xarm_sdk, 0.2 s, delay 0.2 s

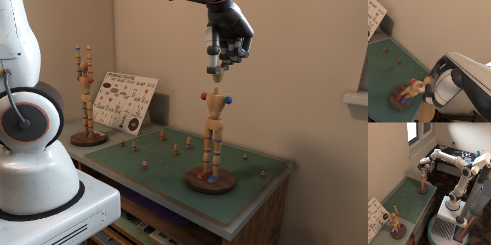R 513 -156 354, 4 0 -100, 99 13 4, 14, tips 24 41 154, 25 89 156, 9 63 89, -14 60 80, -31 60 72. Base. Camera -158 -517 435, 78 56 -29, 59 -81 4
arm.set_servo_cartesian([512.5, -155.9, 353.7, 177.8, 0.4, 97.5])
arm.set_gripper_position(84)
arm.move_thumb(24.2, 41.4, 154.4)
arm.move_index(24.8, 89.0, 156.2)
arm.move_middle(9.0, 63.4, 89.5)
arm.move_ring(-14.0, 60.0, 79.6)
arm.move_little(-31.1, 59.7, 72.1)
base.move(0.0, 0.0, 0.0)

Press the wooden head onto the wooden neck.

arm.set_servo_cartesian([512.8, -155.7, 351.4, 177.1, 0.5, 97.5])
arm.set_gripper_position(0)
arm.move_thumb(24.9, 48.3, 152.1)
arm.move_index(25.8, 82.4, 153.7)
arm.move_middle(9.0, 63.4, 89.4)
arm.move_ring(-14.3, 60.4, 79.5)
arm.move_little(-30.5, 59.7, 71.9)
base.move(-0.2, 0.1, 0.0)
